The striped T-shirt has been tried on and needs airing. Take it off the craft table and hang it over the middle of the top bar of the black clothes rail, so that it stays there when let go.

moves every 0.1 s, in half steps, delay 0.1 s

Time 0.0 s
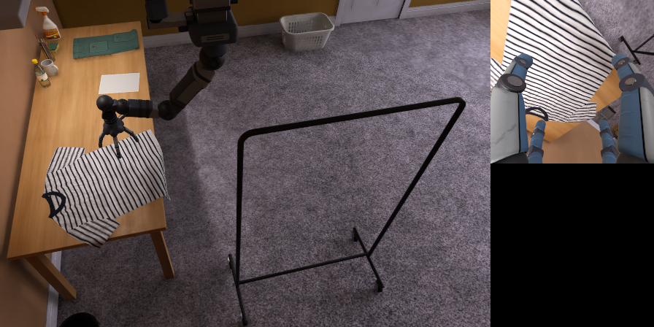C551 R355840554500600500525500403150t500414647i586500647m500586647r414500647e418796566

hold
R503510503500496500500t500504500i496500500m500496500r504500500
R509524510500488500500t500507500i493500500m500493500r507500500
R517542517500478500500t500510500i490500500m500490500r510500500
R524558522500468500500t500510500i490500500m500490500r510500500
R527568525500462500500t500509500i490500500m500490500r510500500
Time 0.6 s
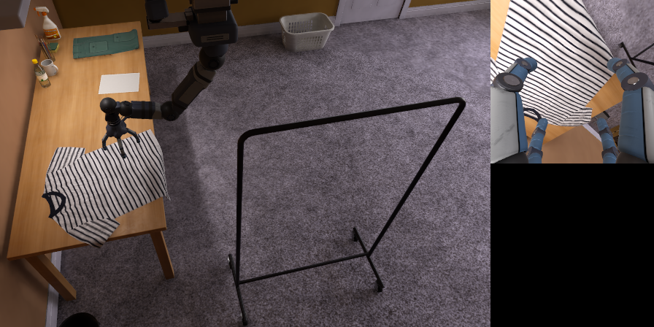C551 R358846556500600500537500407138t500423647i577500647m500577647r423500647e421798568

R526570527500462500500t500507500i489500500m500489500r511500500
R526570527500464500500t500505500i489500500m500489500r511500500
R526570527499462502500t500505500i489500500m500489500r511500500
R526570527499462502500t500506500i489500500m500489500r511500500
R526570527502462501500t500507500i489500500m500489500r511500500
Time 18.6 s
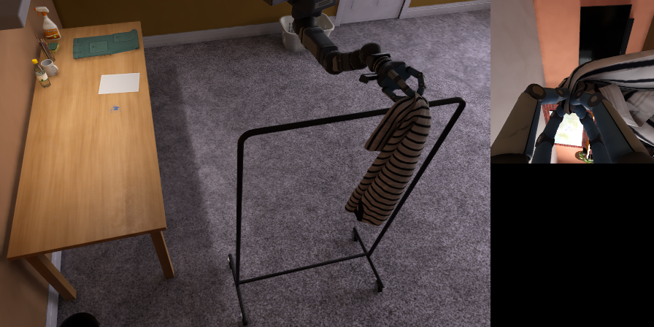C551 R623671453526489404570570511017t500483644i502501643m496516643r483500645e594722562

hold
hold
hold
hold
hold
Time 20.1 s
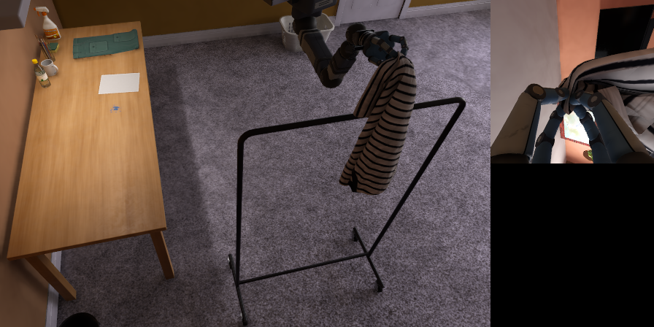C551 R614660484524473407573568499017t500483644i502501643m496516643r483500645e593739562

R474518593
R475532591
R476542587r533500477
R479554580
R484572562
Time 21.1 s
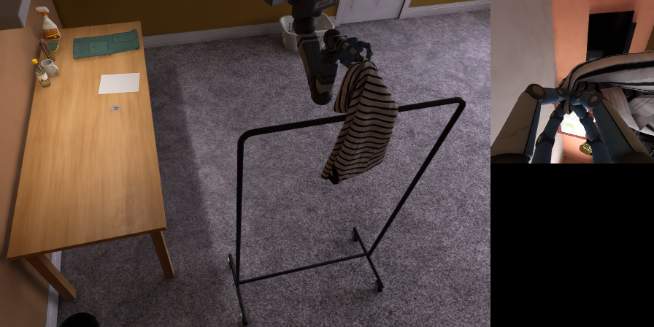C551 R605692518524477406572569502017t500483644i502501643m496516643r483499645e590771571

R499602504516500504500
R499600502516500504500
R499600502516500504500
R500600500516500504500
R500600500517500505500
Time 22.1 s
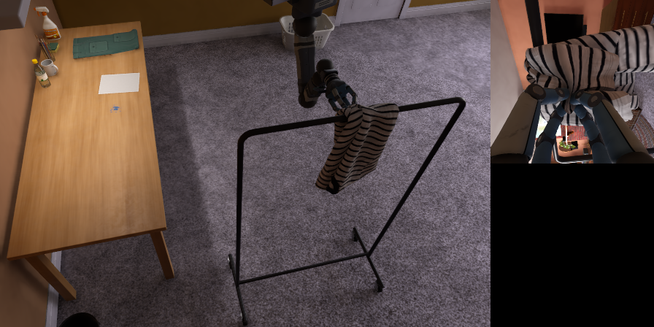C551 R604749519525511404566571525016t500484643i503501643m496516643r484499644e583803601

R503586497524500505500
R500572496519500505500
R501552496516500504500m504471481
R503536497512500503500
R499520497
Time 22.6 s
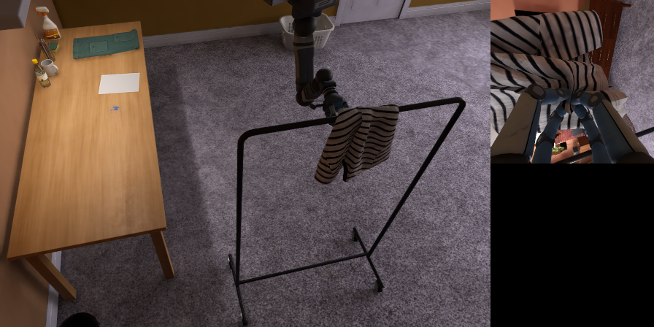C551 R605769518524529407563568538016t500484643i503501643m496516643r484500644e581808609

hold
hold
hold
hold
hold
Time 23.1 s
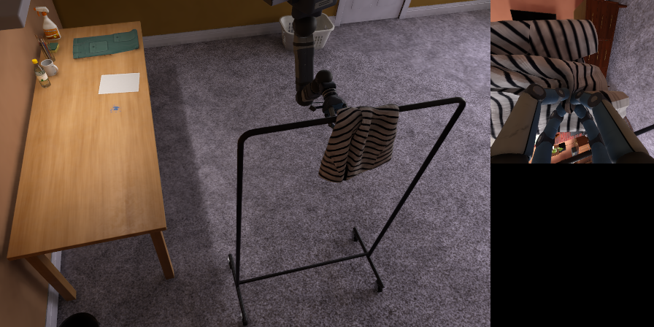C551 R605770518524530408563567539016t500484643i503501643m496516643r484499644e580808610

hold
hold
hold
Rt500514492i478499482m504478486r525501484
Rt500498499i504499497m504498497r504501496
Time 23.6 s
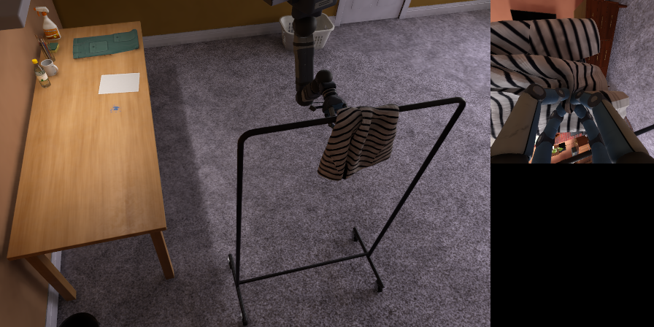C551 R605770518524530408563567539016t500484644i503501644m496516643r484499644e580808610

Rt500484503i528499503m503516503r485501502
Rt500481503i533500503m503520503r480501502
Rt500482503i533500503m501522504r477501503
Rt500492501i515500501m501511502r488500501
Rt500499500i504500500m500503500r496500500
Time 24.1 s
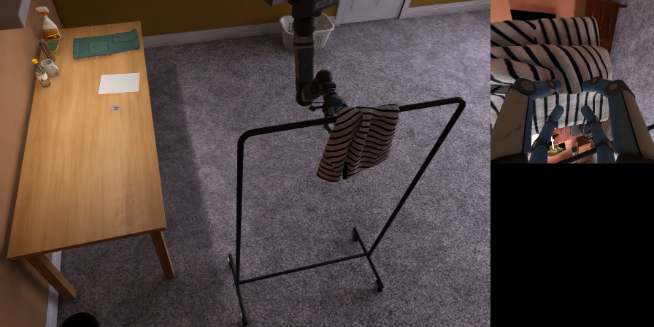C551 R605770518524530408563567539051t500466647i532500646m500533646r468500646e581808610

Rt500499500i500500501m500501500r499500500
R500508506t500496500i503500500m500504500r496500500
R497518514t500492500i507500500m500508500r493500500
R493528523t500490500i510500500m500510500r490500500
R492538531t500489500i512500500m500512500r489500500
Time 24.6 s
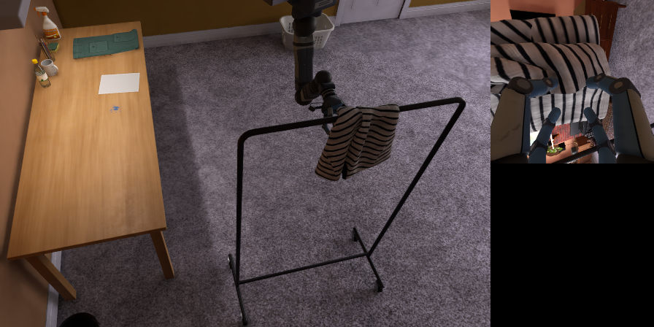C551 R604773520524530408563567539068t500458647i541500647m500542647r459500646e580809612

R490550541t500489500i512500500m500512500r488500500
R488558547t500489500i512500500m500512500r488500500
R487564549t500489500i512500500m500512500r488500500
R487566551t500489500i512500500m500512500r488500500
R487564551t500488500i512500500m500512500r488500500
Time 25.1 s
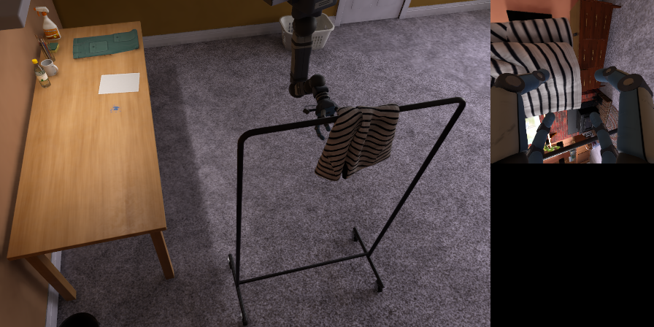C551 R601788531524531408563567539102t500441647i559500647m500559647r442500647e574815633

R487562551t500488500i512500500m500512500r488500500
R485560554t500488500i512500500m500512500r488500500
R484558558t500490500i512500500m500512500r488500500
R482552562t500491500i512500500m500512500r488500500
R482548562t500491500i511500500m500511500r489500500
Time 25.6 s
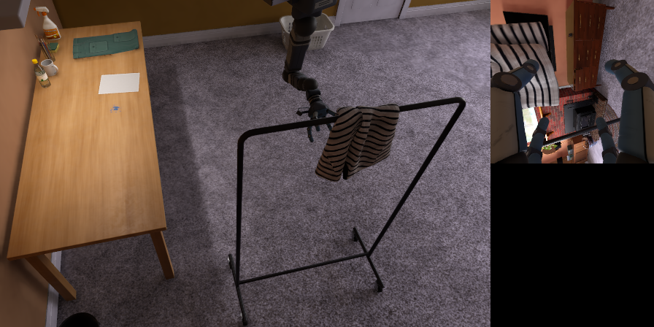C551 R598803545524531408563567539135t500424647i575500647m500575647r425500647e567813661

R484542558t500493500
R487532551i503500500m500503500
R491522539
R493516528
R497508514
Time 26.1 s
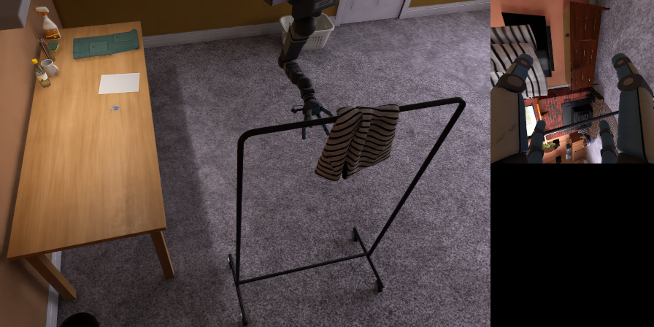C551 R594813560524530408563567539150t500414647i586500647m500586647r414500647e561806681

R498502506
hold
hold
R501500498
hold
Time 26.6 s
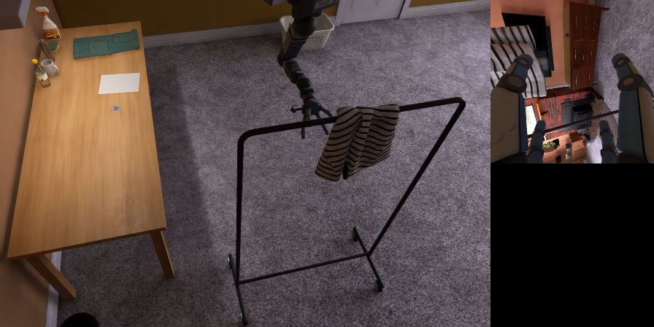C551 R593814562524530408563567539150t500414647i586500647m500586647r414500647e560805683

hold
hold
hold
hold
hold
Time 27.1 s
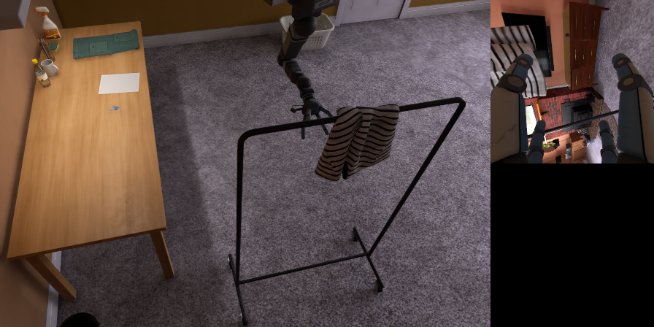C551 R593814562524530408563567539150t500414647i586500647m500586647r414500647e560805683

hold
hold
hold
hold
hold
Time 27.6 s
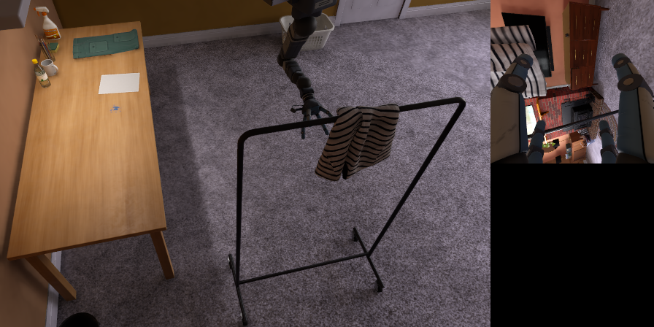C551 R593814562524530408563567539150t500414647i586500647m500586647r414500647e560805683

hold
hold
hold
hold
hold
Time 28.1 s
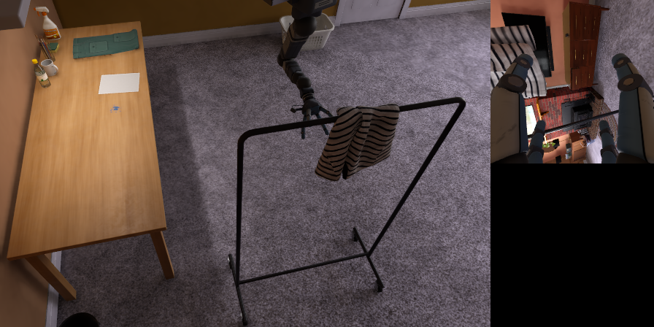C551 R593814562524530408563567539150t500414647i586500647m500586647r414500647e560805683

done
